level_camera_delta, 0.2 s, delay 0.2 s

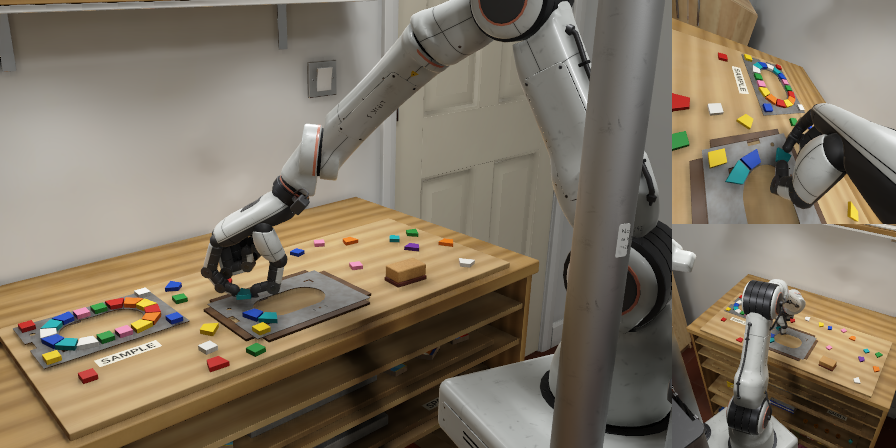R -162 520 1100, 0 100 1, -99 0 14, 7, tips 25 47 154, 25 87 156, 9 64 89, -14 61 80, -31 60 72. Base. Camera 550, 0 33 94, 100 1 0

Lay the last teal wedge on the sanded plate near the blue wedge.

R499512500499499499493t501506498i501494498m500499500r500500500l501500500 B500500500
